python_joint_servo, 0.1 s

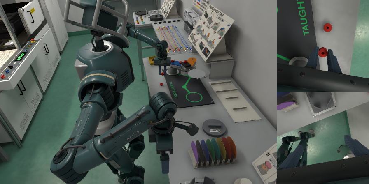R joints 100 99 -75 120 102 -112 24, 284 -445 263, 1 0 -100, -1 -100 0, 110. L joints 65 87 -82 121 -100 76 114, 331 384 59, 0 0 -100, -98 19 0, 23. Torso joints 438. Base. Camera 260 -862 837, -7 80 -60, 100 3 -9
right.servo_j([1.742, 1.721, -1.308, 2.099, 1.775, -1.950, 0.421])
right.gripper.move(0.110)
left.servo_j([1.137, 1.520, -1.435, 2.120, -1.746, 1.325, 1.994])
left.gripper.move(0.023)
torso.move(0.438)
base.move(0.000, 0.000, 0.000)

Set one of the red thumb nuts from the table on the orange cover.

right.servo_j([1.738, 1.725, -1.314, 2.102, 1.771, -1.941, 0.419])
left.servo_j([1.284, 1.464, -1.417, 2.046, -1.657, 1.464, 2.211])
left.gripper.move(0.010)
torso.move(0.440)
